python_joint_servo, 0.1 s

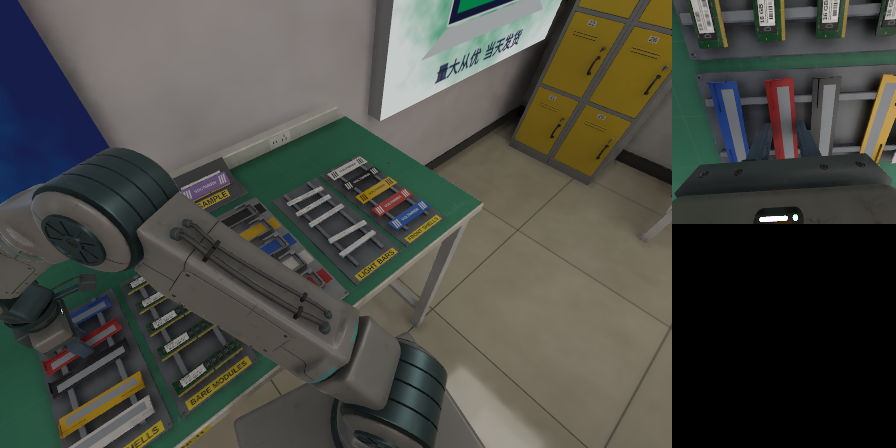R joints -41 49 14 83 -14 51 133, 443 458 21, 0 0 -100, -96 -28 1, 34. Torso joints 521. Base. Camera -7 116 674, 59 -29 -76, -44 -90 0
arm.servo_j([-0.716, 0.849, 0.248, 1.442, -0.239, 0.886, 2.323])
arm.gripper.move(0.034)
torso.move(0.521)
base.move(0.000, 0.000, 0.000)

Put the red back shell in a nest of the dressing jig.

arm.servo_j([-0.714, 0.839, 0.250, 1.446, -0.237, 0.891, 2.322])
arm.gripper.move(0.025)
